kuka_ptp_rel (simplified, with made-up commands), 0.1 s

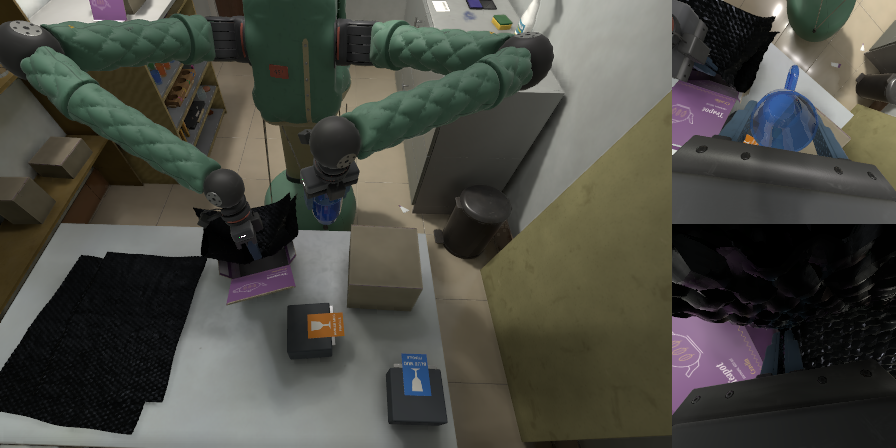R joints 115 32 -122 109 -87 50 -35, 781 -38 891, 26 21 -94, -90 -31 -31, 4. L joints 115 41 -103 102 -59 91 -96, 729 146 1065, -20 -10 -97, -43 90 0, 73. Torso joints 542. Base. Camera 1210 181 1657, -57 -1 -82, -4 100 1

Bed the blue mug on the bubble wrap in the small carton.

R: PTP_REL {A1 -1.31, A2 -0.46, A3 -0.40, A4 -0.51, A5 -1.43, A6 -0.82, A7 0.65}
R: GRIP(0.0)
L: GRIP(67.7)
